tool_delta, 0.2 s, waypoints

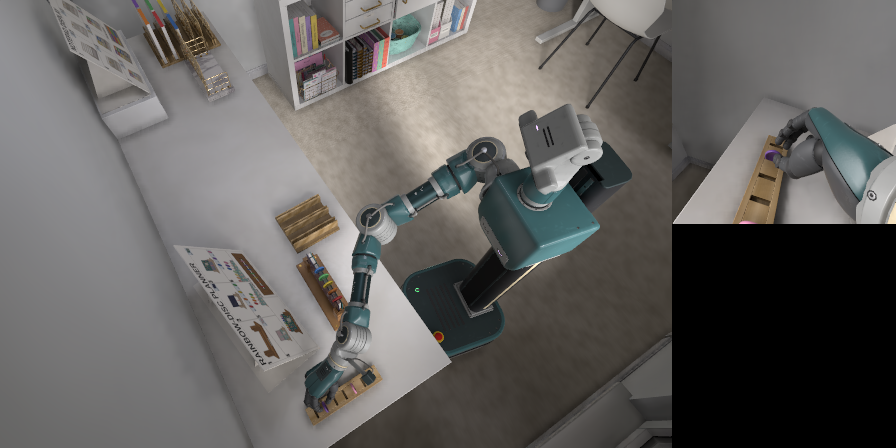R -52 1178 61, 1 90 -44, -87 -22 -45, 13, tips 14 33 124, 23 61 126, 6 61 125, -10 40 66, -22 39 60. Base. Camera 1990, -1 89 46, 100 1 0

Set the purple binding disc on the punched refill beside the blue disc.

R497498511500500500492t501504500i500494499m500495500l500500500
